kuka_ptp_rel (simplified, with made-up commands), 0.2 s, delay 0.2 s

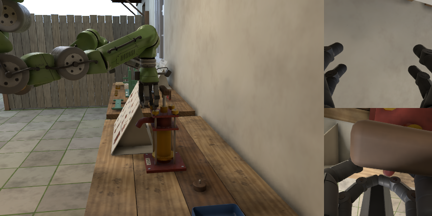R joints -24 16 67 27 124 142 -125, 553 17 230, 0 0 -100, 7 -100 0, 18, tips 18 -16 145, 18 17 146, -18 5 140, -18 -5 140. L joints -6 -45 79 93 3 -75 -53, 576 217 369, 89 18 -41, -20 98 0, 102, tips 19 59 146, 18 -59 147, -18 -59 147, -18 58 147. Torso joints 792. Base. Camera 323 -951 482, 27 93 -25, 96 -28 0

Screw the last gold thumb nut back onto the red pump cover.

R: PTP_REL {A1 -0.09, A2 0.99, A3 -1.51, A4 0.64, A5 -0.53, A6 0.76, A7 4.91}
R: GRIP(2.7)
L: GRIP(102.5)
